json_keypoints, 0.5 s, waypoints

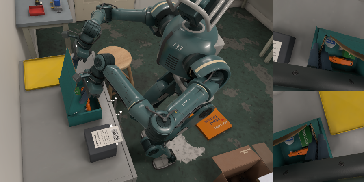R 541 -108 162, 46 -1 -89, -6 -100 -3, 3. L 536 102 161, 46 2 -89, 6 -100 1, 3. Base. Camera 590 692 906, -29 -59 -76, -94 33 11
{"right": {"points": [485.6, -107.2, 268.8, 541.7, -96.7, 162.7, 540.3, -119.2, 162.1]}, "left": {"points": [481.6, 99.8, 267.5, 536.9, 90.6, 160.8, 535.5, 113.1, 160.5]}, "base": [0.0, 0.0, 0.000]}

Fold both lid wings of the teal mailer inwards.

{"right": {"points": [447.4, -112.5, 230.1, 527.0, -99.2, 140.6, 526.5, -123.2, 139.8]}, "left": {"points": [436.3, 96.0, 229.4, 516.8, 87.6, 140.0, 515.0, 111.6, 139.4]}, "base": [0.0, -0.1, 0.000]}
